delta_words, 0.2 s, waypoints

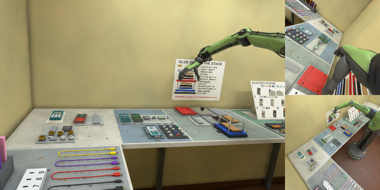R 358 227 1529, 1 100 1, -97 1 -22, 96, tips 15 -21 118, 21 114 119, 4 115 120, -12 116 116. Base. Camera 478, 2 23 97, 100 -7 0

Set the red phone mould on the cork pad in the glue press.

R left 1 down 23 away 1 tipaway 0t500500500m500500500r500501500 B500500500
